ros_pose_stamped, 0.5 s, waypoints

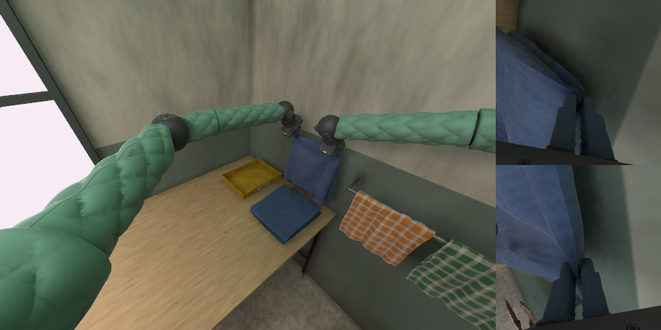R 906 -295 386, 44 -42 -79, 56 -55 61, 8. L 1061 -133 387, 44 -43 -79, 57 -55 62, 7. Base. Head 8 35. Camera 157 8 823, 80 11 -58, 14 -99 0
right_pose: {position: {x: 0.9058, y: -0.2949, z: 0.3859}, orientation: {x: 0.872, y: 0.368, z: 0.129, w: 0.297}}
right_gripper: {position: 0.0082}
left_pose: {position: {x: 1.0614, y: -0.1326, z: 0.3875}, orientation: {x: 0.871, y: 0.369, z: 0.128, w: 0.300}}
left_gripper: {position: 0.0070}
base: {forward: 0.0000, left: 0.0000, turn_left: 0.000}
head: {pan: 0.138, tilt: 0.611}

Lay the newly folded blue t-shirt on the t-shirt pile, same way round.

right_pose: {position: {x: 0.8875, y: -0.2733, z: 0.3032}, orientation: {x: 0.869, y: 0.369, z: 0.129, w: 0.304}}
right_gripper: {position: 0.0058}
left_pose: {position: {x: 1.0443, y: -0.1116, z: 0.3043}, orientation: {x: 0.869, y: 0.372, z: 0.128, w: 0.299}}
left_gripper: {position: 0.0044}
